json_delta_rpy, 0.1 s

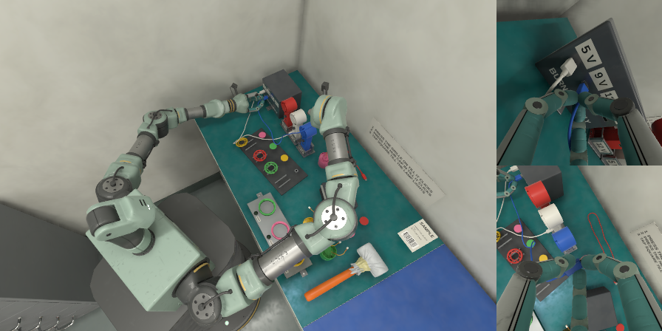R 691 -92 322, 45 27 -85, 22 -96 -19, 10, tips 0 -14 147, 10 6 146, -11 7 146. L 786 287 69, 89 -32 -31, 30 -9 95, 2, tips 0 7 145, 8 -5 146, -9 -6 147. Base. Camera 131 -343 1116, 29 37 -88, 67 -74 -8

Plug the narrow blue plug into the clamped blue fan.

{"right": {"grip": 0.00}, "left": {"position": {"x": 1.5, "y": -1.3, "z": 0.7}, "grip": 0.00}}
